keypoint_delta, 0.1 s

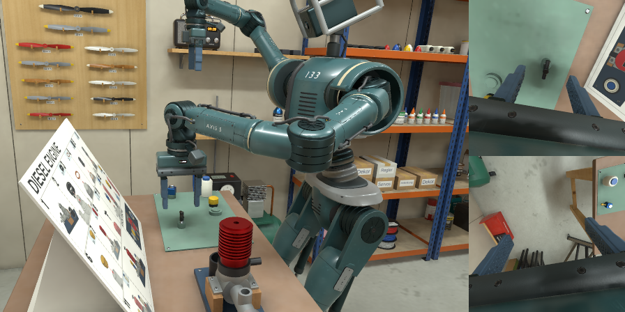R -133 35 1284, 0 100 0, 29 0 -96, 110. L -110 337 813, 1 100 0, -96 1 -29, 64. Base. Camera 403, 1 26 97, 100 -5 0

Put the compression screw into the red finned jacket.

R500500500 L501502500499500500499500500 B500500500
